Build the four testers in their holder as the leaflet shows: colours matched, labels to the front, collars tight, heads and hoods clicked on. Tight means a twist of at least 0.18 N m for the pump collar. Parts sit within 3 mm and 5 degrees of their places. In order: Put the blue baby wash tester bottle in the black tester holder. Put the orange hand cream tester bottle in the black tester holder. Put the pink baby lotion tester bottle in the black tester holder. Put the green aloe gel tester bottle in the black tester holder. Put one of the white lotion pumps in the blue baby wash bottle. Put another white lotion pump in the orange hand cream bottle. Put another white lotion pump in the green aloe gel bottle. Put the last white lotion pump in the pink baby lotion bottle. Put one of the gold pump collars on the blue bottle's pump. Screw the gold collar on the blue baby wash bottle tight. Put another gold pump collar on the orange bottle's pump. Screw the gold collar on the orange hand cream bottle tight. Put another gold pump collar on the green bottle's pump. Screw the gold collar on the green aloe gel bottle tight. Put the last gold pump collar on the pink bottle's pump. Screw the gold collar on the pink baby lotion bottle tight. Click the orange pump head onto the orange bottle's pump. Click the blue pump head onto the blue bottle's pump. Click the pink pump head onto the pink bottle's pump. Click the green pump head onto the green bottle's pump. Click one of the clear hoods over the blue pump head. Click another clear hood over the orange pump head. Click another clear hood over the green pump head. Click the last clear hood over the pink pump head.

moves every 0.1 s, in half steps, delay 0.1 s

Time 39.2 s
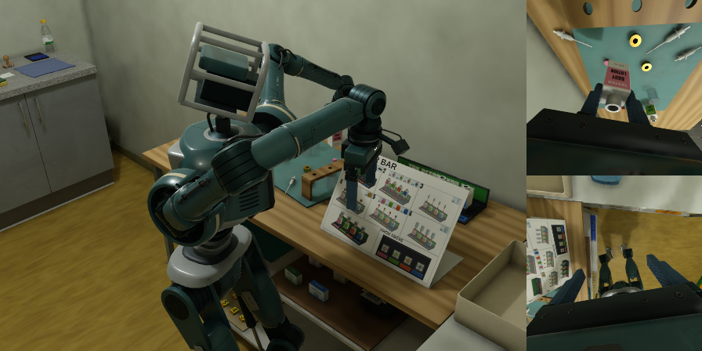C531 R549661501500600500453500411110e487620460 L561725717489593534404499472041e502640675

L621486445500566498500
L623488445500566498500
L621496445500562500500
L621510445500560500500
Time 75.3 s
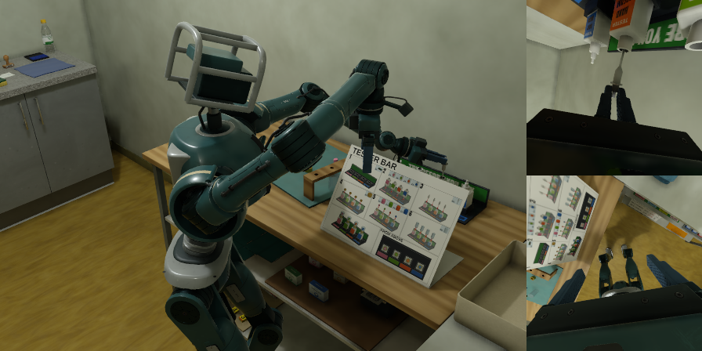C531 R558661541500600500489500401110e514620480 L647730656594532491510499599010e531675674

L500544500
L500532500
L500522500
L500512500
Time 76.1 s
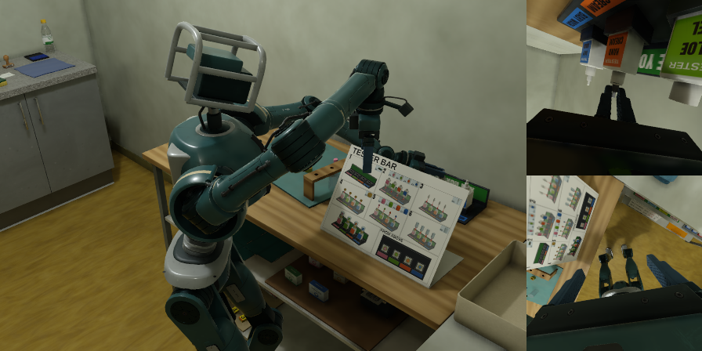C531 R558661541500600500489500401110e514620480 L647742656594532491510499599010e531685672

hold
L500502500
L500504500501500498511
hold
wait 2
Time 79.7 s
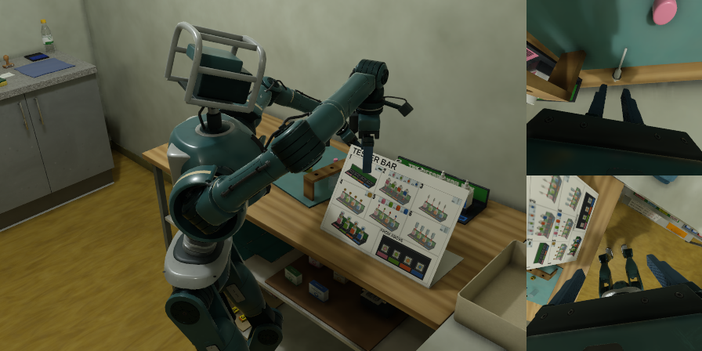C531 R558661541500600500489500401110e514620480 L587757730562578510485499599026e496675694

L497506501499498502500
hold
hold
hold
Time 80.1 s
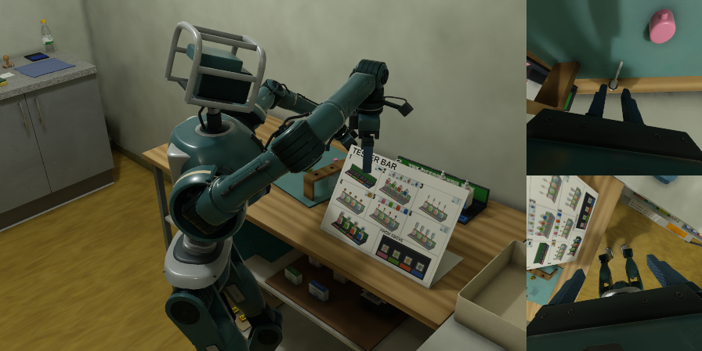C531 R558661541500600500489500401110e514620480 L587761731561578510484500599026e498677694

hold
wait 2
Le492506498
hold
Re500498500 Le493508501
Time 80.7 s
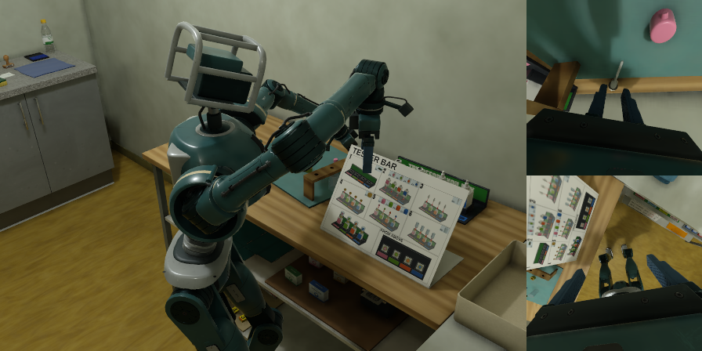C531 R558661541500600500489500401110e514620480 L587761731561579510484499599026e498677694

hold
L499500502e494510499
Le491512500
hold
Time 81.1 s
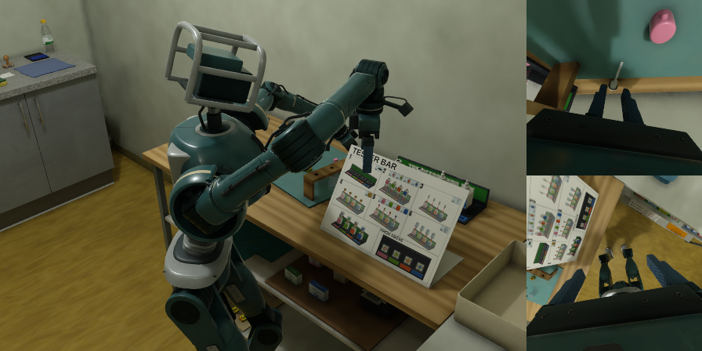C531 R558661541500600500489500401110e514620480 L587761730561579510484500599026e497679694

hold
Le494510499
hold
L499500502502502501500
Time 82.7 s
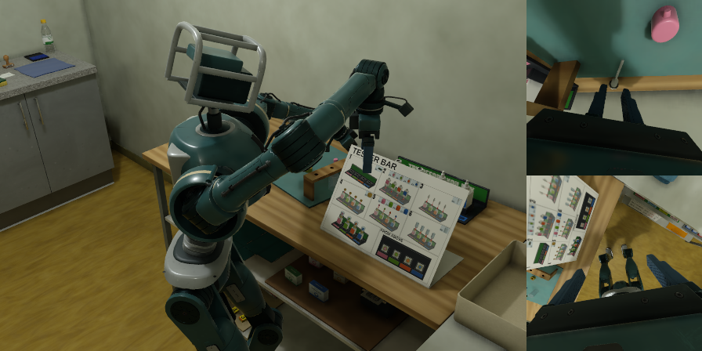C531 R558661541500600500489500401110e514620480 L587762730566575511484500599026e490689694

L498514504507498468500e459568483
L505514509504496482500e485558480
L518514509e515538483
L527516504501500498500e530530483
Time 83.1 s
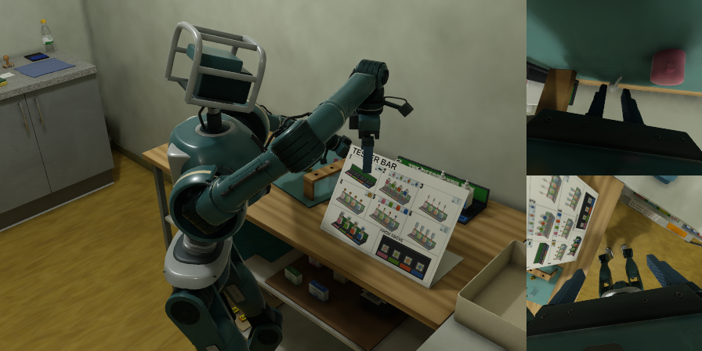C531 R558661541500600500489500401110e514620480 L587766731580559514483500599026e483701691

L523516502
L517512502
L509514500
L503512499499500502474
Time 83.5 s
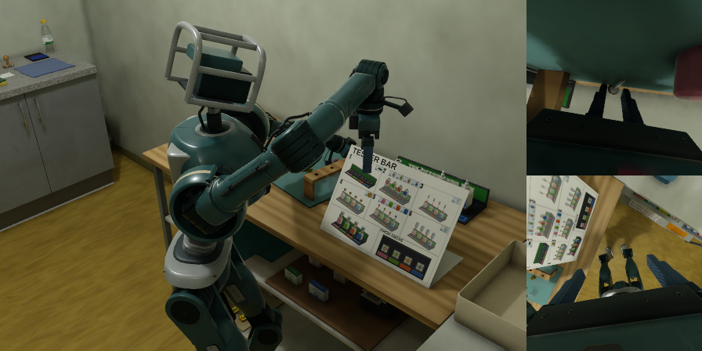C531 R558661541500600500489500401110e514620480 L592768731581558514483499599026e489706688

hold
L500512500501500503500
hold
hold
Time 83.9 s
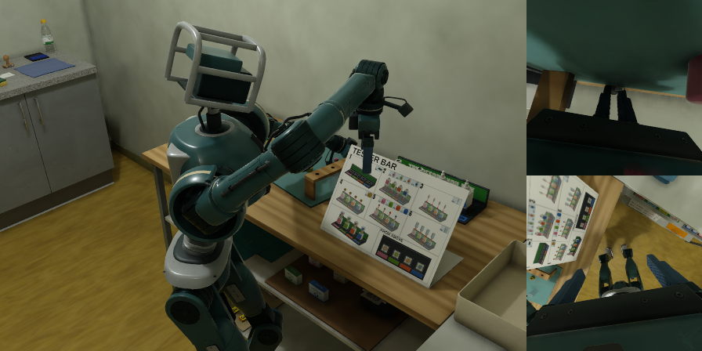C531 R558661540500600500489500401110e514620480 L593768731581557514483500599012e490706688

hold
L498492504
L495474502
L482454491500506500500
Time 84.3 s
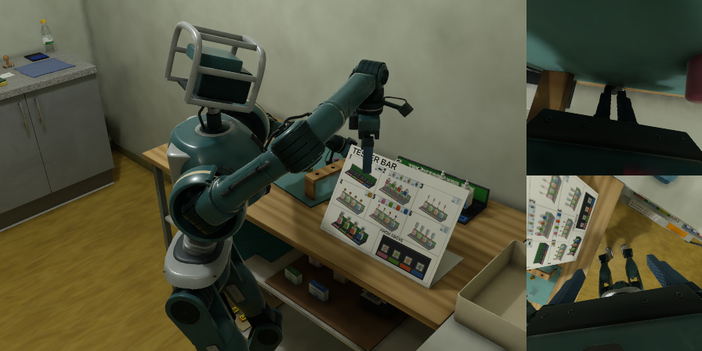C531 R558662541500600500489500401110e514620480 L592767731580558514483500599012e489705688

L465450476501514498500
L455462465499520497500e434474513
L446476461499522497500e427502500
L439484462499520497500
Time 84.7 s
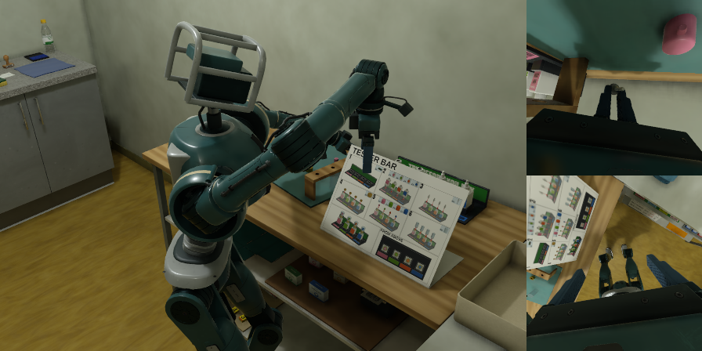C531 R558661541500600500489500401110e514620480 L586758727581558507491500600011e479696693

L426488456500524496500
L406492442499536493500
L388494433499544493500
L382498428499546493500e411530455
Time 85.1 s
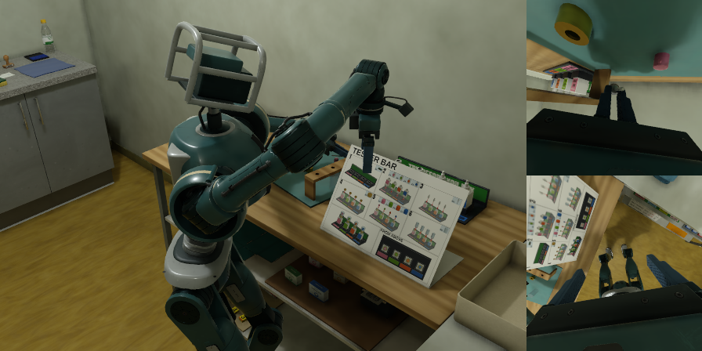C531 R558661541500600500489500401110e514620480 L569755717583555491511500599011e460701690

L382502426497546492500e422532449
L381506425495544493500e431536445
L387510430495538496500e442540441
L397514437497532496500e451532445
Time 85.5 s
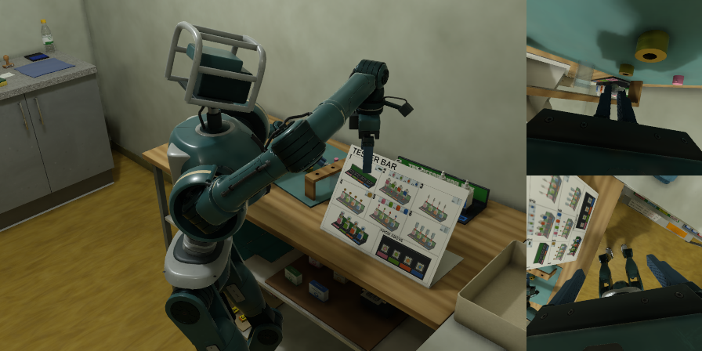C531 R558662541500600500489500401110e514620480 L543755702578551463542501591012e442708679

L413520450497524496500e464530450
L439524464497514496500e478528458
L464524478
L487514489498502499500
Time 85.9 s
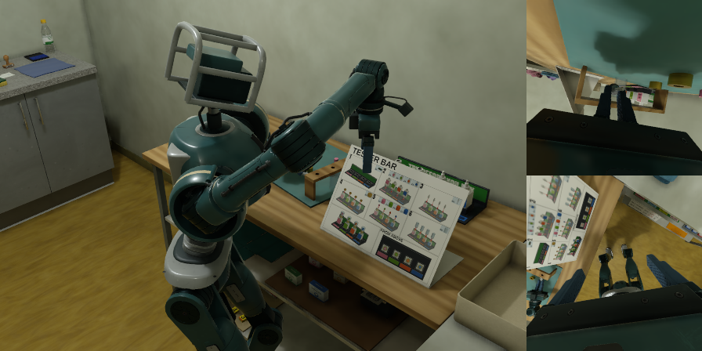C531 R558661541500600500489500401110e514620480 L525759691572548450557501582012e433714669

L497504496
hold
hold
L499512502
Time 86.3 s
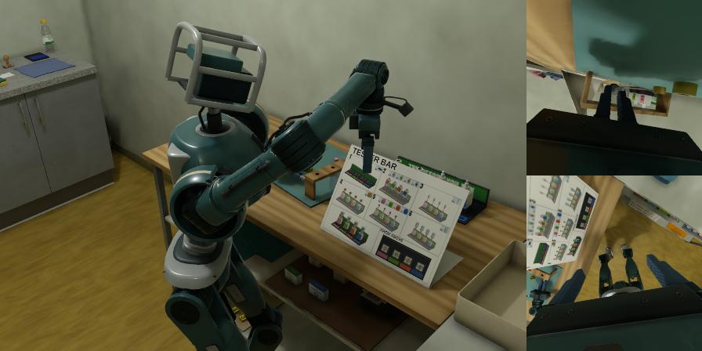C531 R558661541500600500489500401110e514620480 L523760690571548448558501581012e433715667

L499522502
L500522500500502500500
L500518500
L500510500
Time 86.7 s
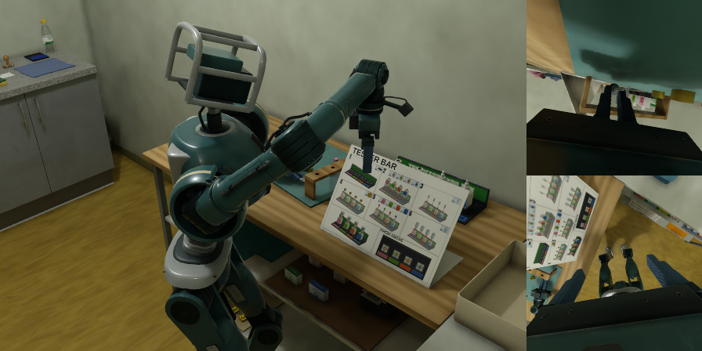C531 R558661541500600500489500401110e514620480 L523764690571548448558502581012e434717667

L500506500500500500513
hold
hold
hold
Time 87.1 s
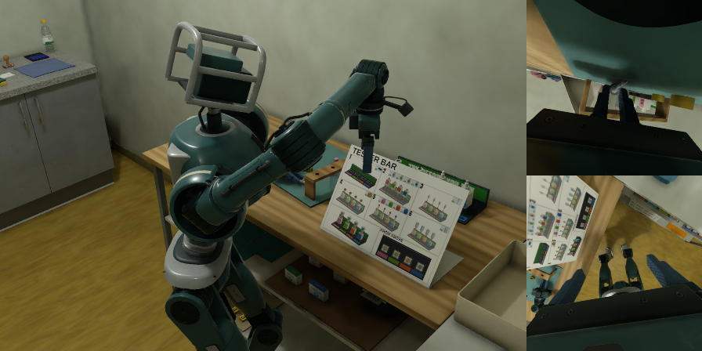C531 R558661541500600500489500401110e514620480 L523765690571547448559501581022e435717667

hold
hold
L489492508
L477486516
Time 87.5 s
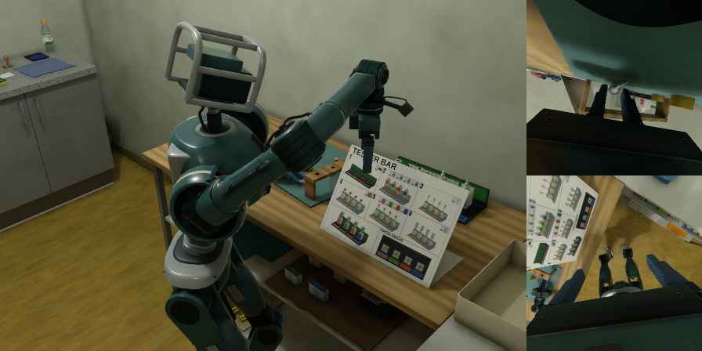C531 R558661541500600500489500401110e514620480 L523765690571547448559501581025e435717667

L467480522
L467476522501500503500
L487478509511500514500e485484499
L510482494519500529500e490492497
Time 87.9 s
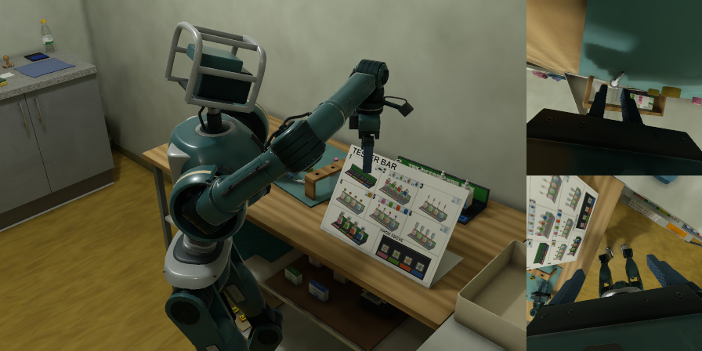C531 R558661541500600500489500401110e514620480 L517761695570548448559502581025e432714668

L521490484530500543500e498494504
L527498482537500553500e512494517
L527500484539500557500e531498528
L525500485541500557500e552506536
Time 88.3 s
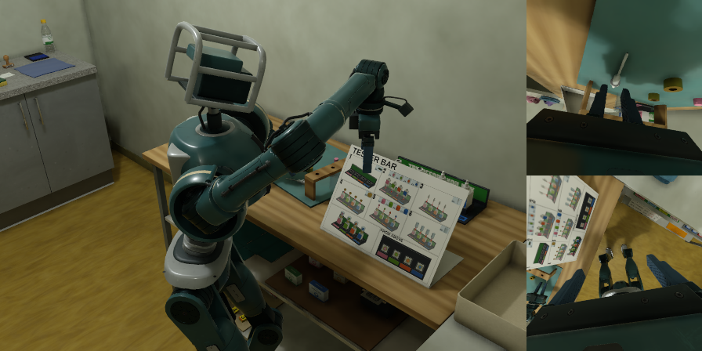C531 R558661541500600500489500401110e514620480 L519759693555572459559502581025e432713669

L521498488537500553500e560502542
L521498488530500543500
L519498489522500533500
L513496491515500520500
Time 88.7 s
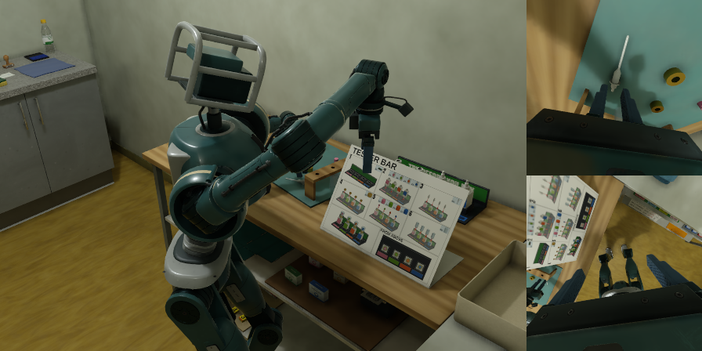C531 R558661541500600500489500401110e514620480 L525758689521596483558501581025e444712678

L507498495506500510500
hold
L500500500500500500500
hold
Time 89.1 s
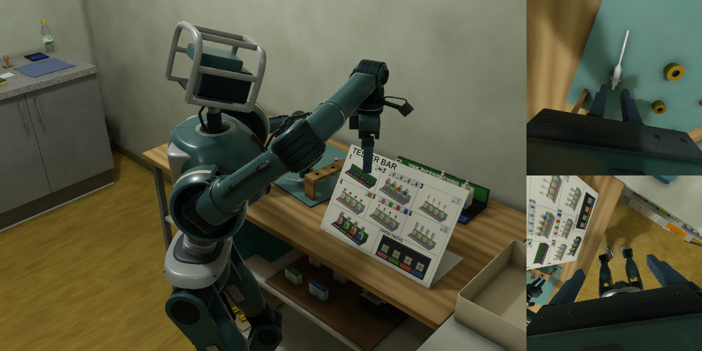C531 R558661541500600500489500401110e514620480 L527758688508599493558501581025e449709682

hold
L503520499
L505536498502500501500
L505538498
L504532497
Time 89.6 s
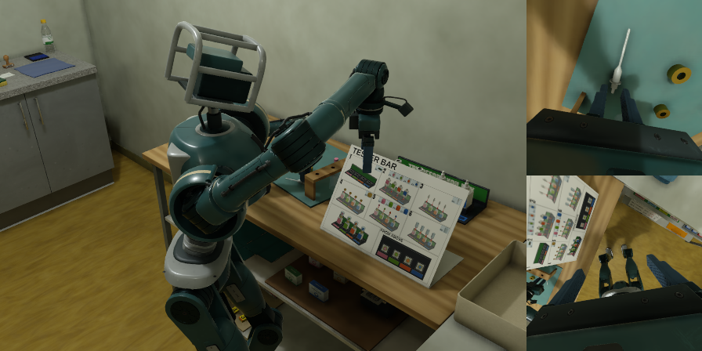C531 R558661541500600500489500401110e514620480 L528763687507600494558501581025e450710682

L501522498
L501512498
L501506498
hold
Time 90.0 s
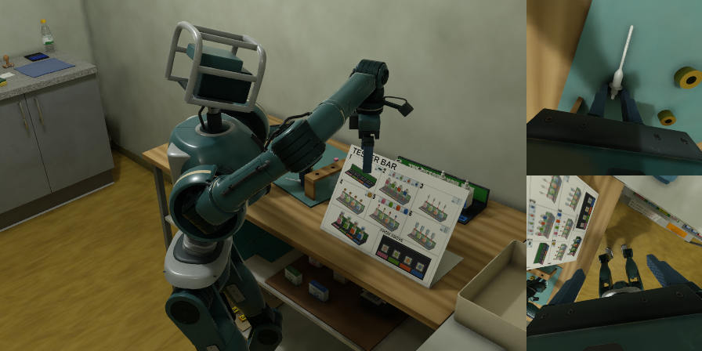C531 R558661541500600500489500401110e514620480 L528767687507600494558501581025e450711681

hold
L499500502500500500475
hold
L500500500
hold
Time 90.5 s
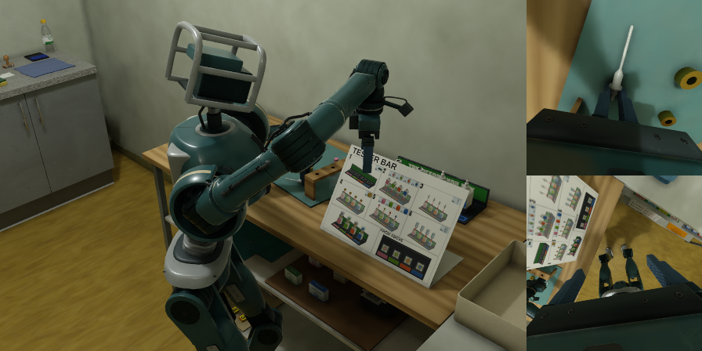C531 R558661541500600500489500401110e514620480 L528767687507600494558501581011e450711681

hold
hold
L500480500
L502460501
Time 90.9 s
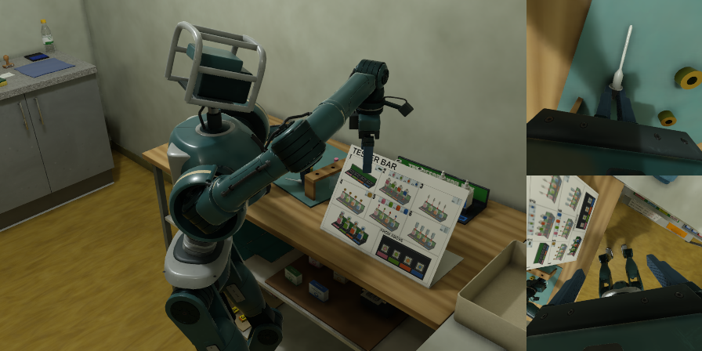C531 R558661541500600500489500401110e514620480 L528767687507600494558501581011e450711681

L507442499e508482515
L516428499499504502500
L533420500498514499500
L546420502495528496500
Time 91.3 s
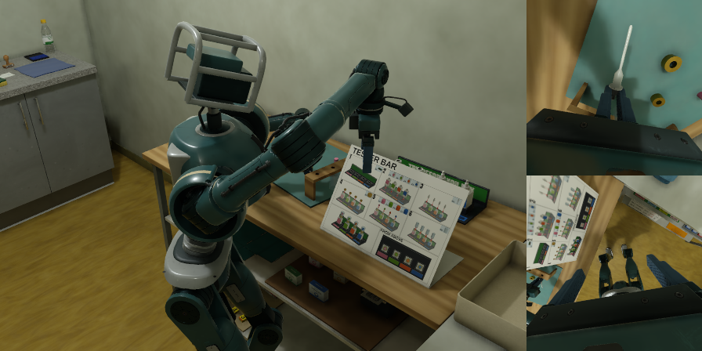C531 R558661541500600500489500401110e514620480 L531753687507600493560501580011e452708684

L540438499492554494500
L529462496490576493500
L522474495487584494500e533468520
L520478496487586496500e536464522
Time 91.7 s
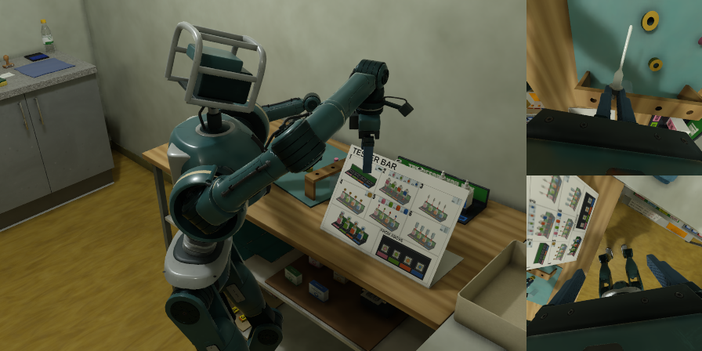C531 R558661541500600500489500401110e514620480 L539741687506598483589502545011e462702690

L517480497487586496500e543462521
L514480498486586498500e549458519
L512480499486586502500e555446520
L511482501485586504500e560436518
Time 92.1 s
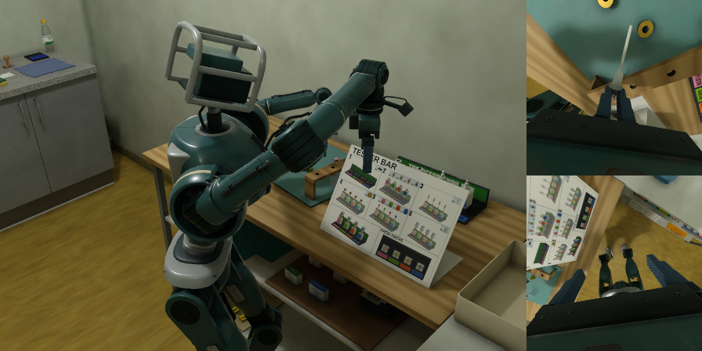C531 R558661541500600500489500401110e514620480 L543736686493596472598502482011e471694694

L511482501486586506500
L510482503488586507500
L509482504491588509500
L510482507491588509500
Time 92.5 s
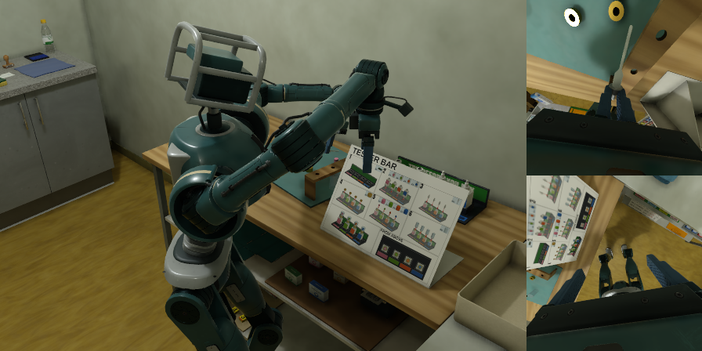C531 R558661541500600500489500401110e514620480 L545733686469592474567502426011e485678696

L512482508492586512500
L514484509496586513500
L514484511498586514500
L516484512499588515500e556446467
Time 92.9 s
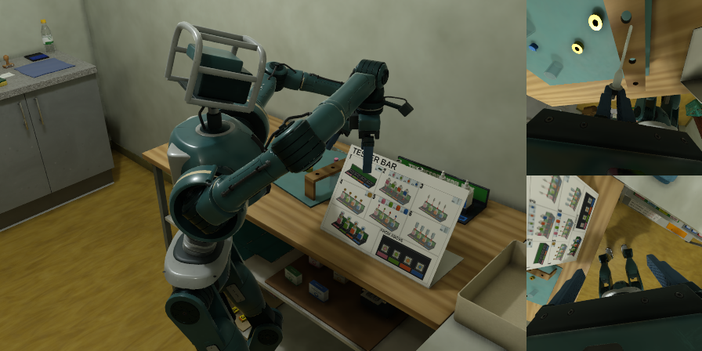C531 R558661541500600500489500401110e514620480 L548729688450587497508502400011e502660692

L518484513502588514500e544448468
L522482515505586513500
L524482516507586512500
L527482513508586511500
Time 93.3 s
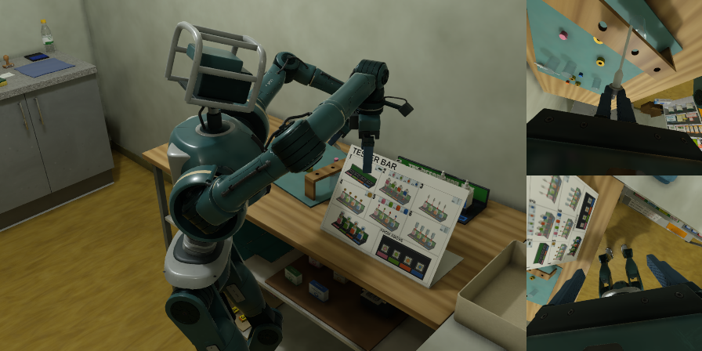C531 R558661541500600500489500401110e514620480 L552725691451580533445501416011e511650685

L530482512509586509500
L532482511512586508500
L537482511513586506500
L539482507513584504500
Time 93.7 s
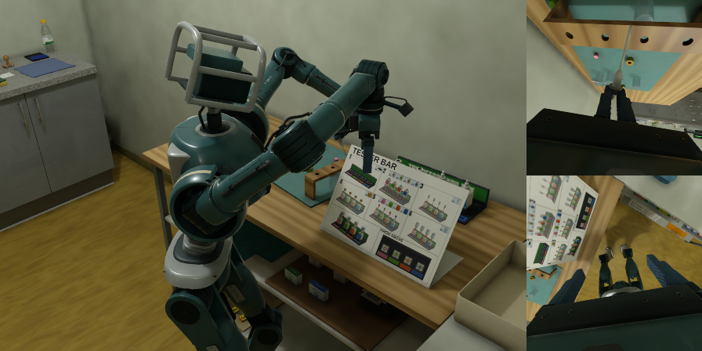C531 R558661541500600500489500401110e514620480 L559721694478574564405500467011e510646684

L538482505513578502500e450510525
L536482504510570498500e443528530
L532486502508554497500e449526527
L524488500507538499500e465518517
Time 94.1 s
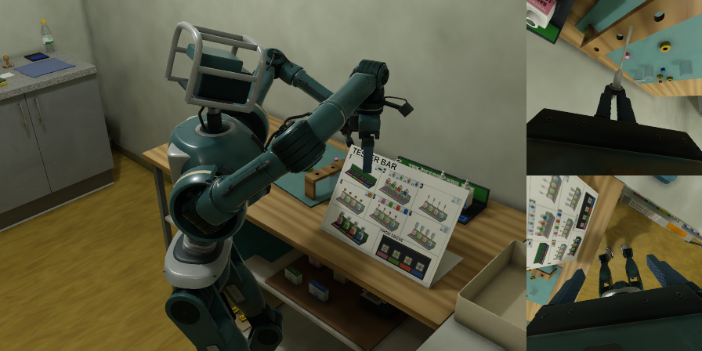C531 R558661541500600500489500401110e514620480 L567717695516568571403500523011e500648689

L512494499504520500500e483508507
hold
hold
hold
B503498500
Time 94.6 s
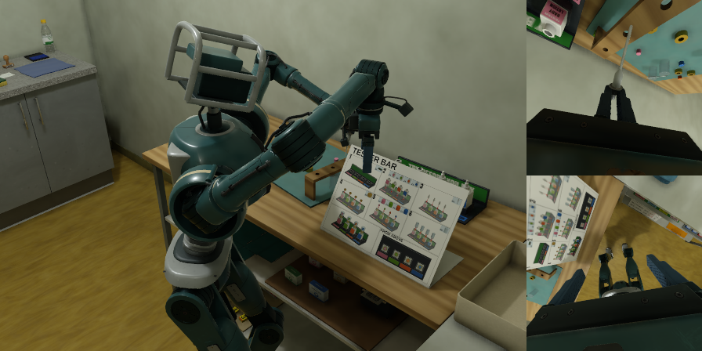C531 R558661541500600500489500401110e514620480 L570716694526566570406499535011e496650692

B510492501
B520483502
B529476503
B534472503
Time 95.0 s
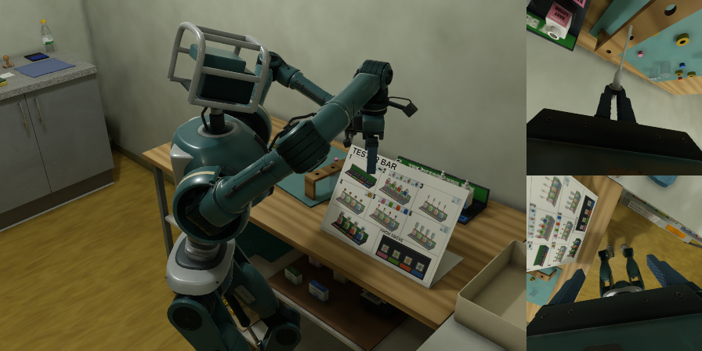C531 R560661539501600500489500401110e518620476 L571716693526567570406500535011e499650688

B534472503
L499500502 B531475503
B523481503
B513489502
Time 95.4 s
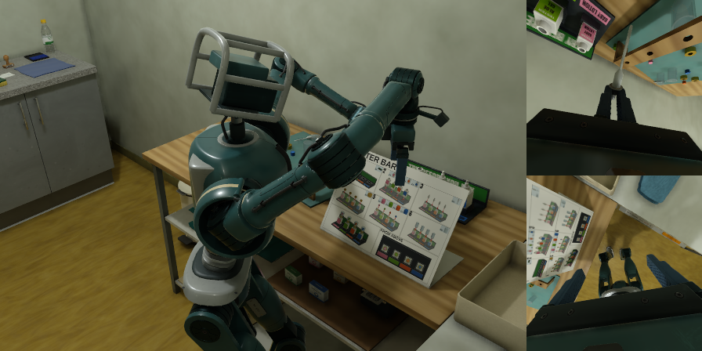C531 R575662524500600500490500401110e532620463 L585716678525566571406499534011e511650675

hold
hold
hold
hold
